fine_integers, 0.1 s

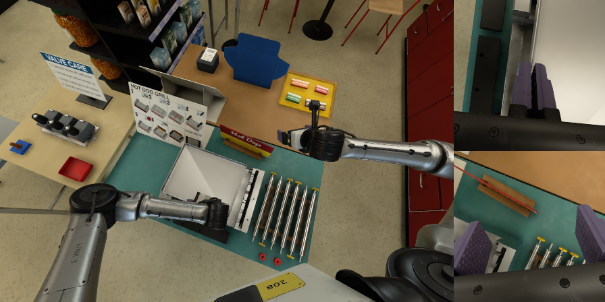R 417 -331 379, 62 -6 -79, -10 -99 0, 94. L 306 99 228, 42 51 -75, 79 -61 2, 3. Base. Head -17 69. Camera 213 -16 941, 34 -11 -93, -29 -96 0
41665,-33068,37901,29337,-1486,10172,9400,30644,9931,22768,-24160,-11961,-9241,270,0,0,0,-2991,12015

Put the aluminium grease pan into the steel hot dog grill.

41673,-33088,37950,29344,-1480,10180,9400,28931,7425,20569,-24130,-12054,-9245,0,1,8,1,-2997,12012
